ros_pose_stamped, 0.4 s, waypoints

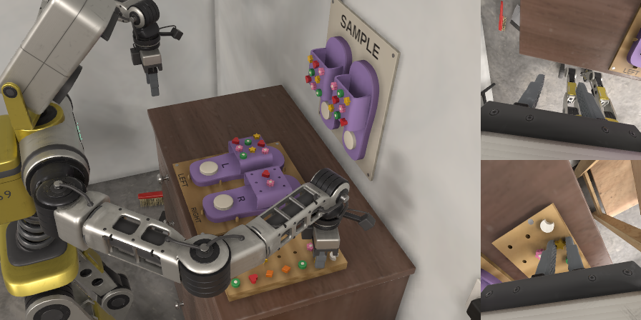R 531 -360 14, 0 0 -100, -35 -94 0, 18. L 333 252 140, 0 0 -100, -6 -100 0, 56. Base. Camera 100 -985 920, 28 71 -65, 93 -37 0
right_pose: {position: {x: 0.5312, y: -0.3602, z: 0.0145}, orientation: {x: 0.984, y: -0.178, z: 0.001, w: 0.002}}
right_gripper: {position: 0.0181}
left_pose: {position: {x: 0.3327, y: 0.2520, z: 0.1402}, orientation: {x: 1.000, y: -0.029, z: -0.001, w: 0.001}}
left_gripper: {position: 0.0558}
base: {forward: 0.0000, left: 0.0000, turn_left: 0.000}

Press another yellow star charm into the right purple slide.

right_pose: {position: {x: 0.5310, y: -0.3591, z: 0.0297}, orientation: {x: 0.984, y: -0.178, z: 0.001, w: 0.001}}
right_gripper: {position: 0.0004}
